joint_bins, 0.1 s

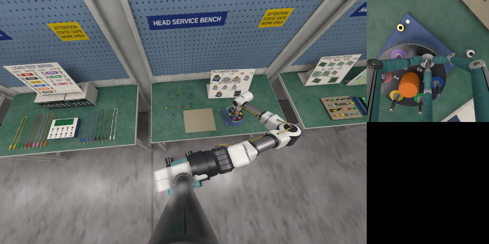R joints 3 89 -29 104 83 -63 16, 393 -597 104, 2 1 -100, 100 0 2, 20, tips 0 -16 199, 14 8 199, -15 8 200. Torso joints 481. Base. Camera 29 -28 1180, 35 -9 -93, -26 -96 -1

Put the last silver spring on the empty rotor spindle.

128 131 128 130 130 128 128 29 128 128 128 128 128 128 128 128 128 128 128 128 128
